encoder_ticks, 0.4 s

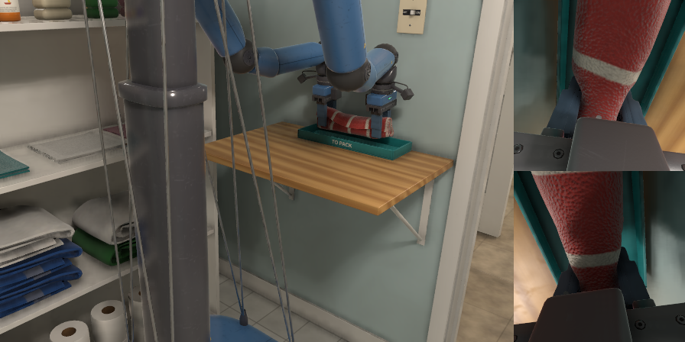R joints -14 27 69 -2 -90 -76, 605 -96 60, 11 0 -99, 99 0 11, 37. L joints -13 27 68 -2 -90 -77, 607 100 60, 10 1 -99, -99 0 -10, 39. Torso joints 730. Base. Camera -678 -745 447, 70 62 -35, 67 -74 1
1894,2351,2836,2029,1024,1178,37,1898,2357,2827,2028,1023,1172,39,730,0,0,2048

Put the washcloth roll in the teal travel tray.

1895,2352,2811,2030,1048,1172,33,1898,2356,2803,2028,1048,1178,35,730,0,0,2048
